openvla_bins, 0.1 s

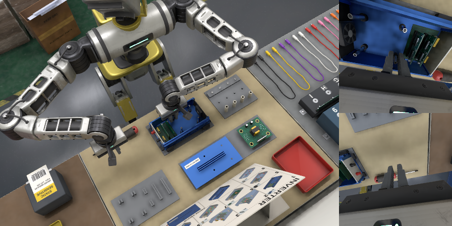R -192 139 1112, 7 46 89, -85 50 -19, 11. L 14 19 1251, 6 45 89, -85 49 -19, 13. Base. Camera 1155, -7 -46 -89

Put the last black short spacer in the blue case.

128 128 128 128 128 128 25 128 129 131 128 128 128 0 128 128 128
